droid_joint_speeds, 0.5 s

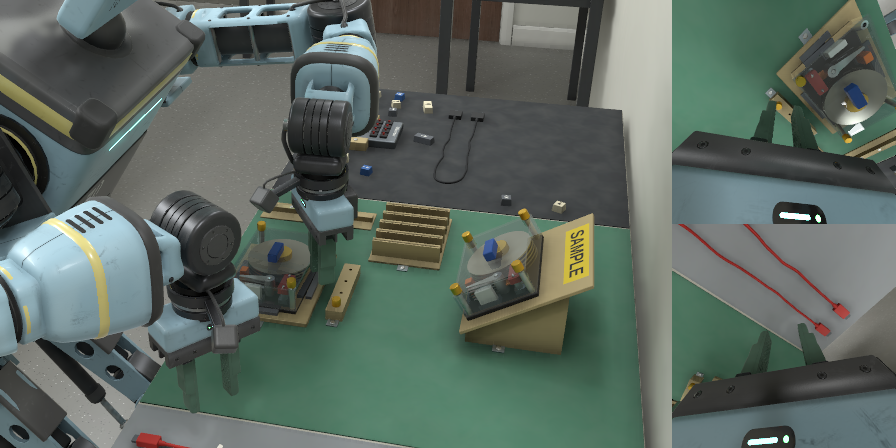R joints 147 72 -111 131 -84 87 98, 390 -318 72, 0 0 -100, -65 -76 0, 39. L joints 132 5 -94 93 -81 86 -59, 452 -55 77, 0 0 -100, -56 83 0, 22. Torso joints 320. Base. Camera 715 -1060 765, -20 83 -51, 97 23 0

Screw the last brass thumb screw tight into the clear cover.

[0.00, 0.00, 0.00, 0.00, 0.00, 0.00, 0.00, 0.65, 0.01, 0.01, -0.12, -0.07, 0.01, -0.11, 1.56, 0.80, 0.001, 0.000, 0.000, 0.000]
